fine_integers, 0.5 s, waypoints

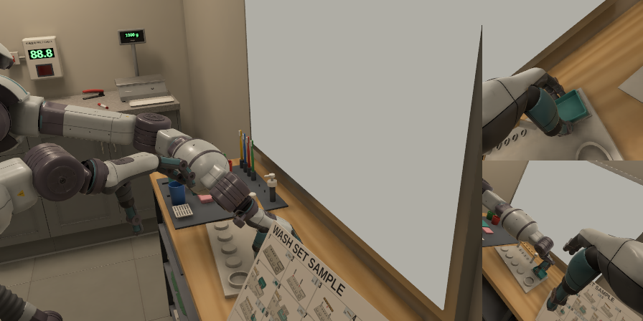R 568 -373 349, 39 25 -88, 75 46 47, 119, tips 21 -14 152, 30 130 154, 6 130 155. L 851 -203 43, -1 -1 -100, -100 -4 1, 65, tips 22 -15 153, 34 -100 155, 9 -101 154. Base. Camera 613 -1239 762, 14 92 -36, 98 -17 -5
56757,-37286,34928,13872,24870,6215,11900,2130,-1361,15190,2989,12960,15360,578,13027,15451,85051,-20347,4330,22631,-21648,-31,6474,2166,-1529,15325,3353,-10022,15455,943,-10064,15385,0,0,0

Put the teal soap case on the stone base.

56802,-37300,34871,13876,24875,6215,11900,2125,-1353,15192,2996,12954,15362,572,13023,15453,85059,-20336,4184,22617,-21630,-64,7562,2147,-802,15332,3368,-10703,15475,950,-10731,15413,5,0,-2
